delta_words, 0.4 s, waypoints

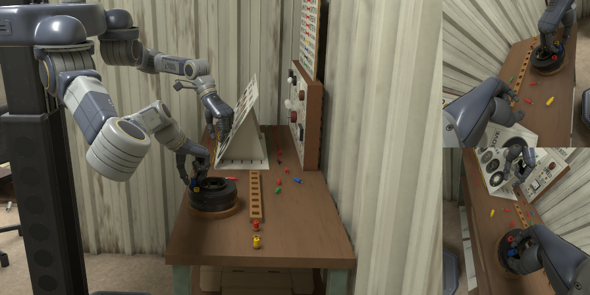R -87 492 1145, 2 100 2, 76 -3 65, 22, tips 15 29 124, 24 65 125, 6 66 124, -10 41 63, -21 39 59. L -18 445 1370, 0 100 0, -66 0 75, 10, tips 15 -29 125, 15 -65 126, 6 -43 74, -10 -40 66, -21 -39 60. Base. Camera 583, 0 33 94, 100 1 0

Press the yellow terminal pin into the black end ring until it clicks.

R right 18 up 23 near 22 tipaway 0t500501500i500500501m500499501r500500502l500500501 L right 0 open 1t500499500i501500500m500500500r500500499l500500500 B500500500
